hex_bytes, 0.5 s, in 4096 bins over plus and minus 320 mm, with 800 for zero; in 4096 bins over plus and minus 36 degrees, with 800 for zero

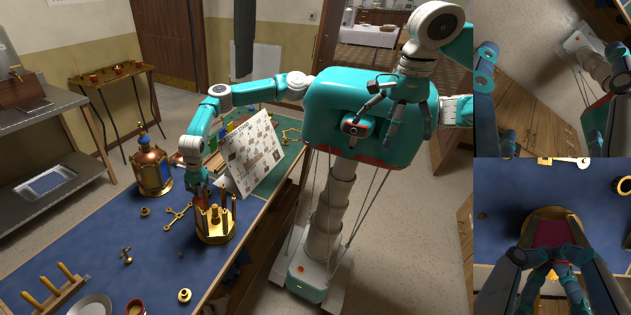R -148 657 659, 0 100 1, 94 -1 34, 3, tips 0 -8 123, 8 0 123, 0 8 123, -8 0 123. L 354 286 495, 0 100 0, -87 0 50, 126, tips 0 73 123, 73 0 123, 0 -73 123, -73 0 123. Base. Camera 1645, 0 60 80, 100 1 0

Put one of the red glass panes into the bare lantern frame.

7FD804859800800800FFF8007B1832864800843806866846795800845800800800800800800000800800800800800800800800800800800800800800800
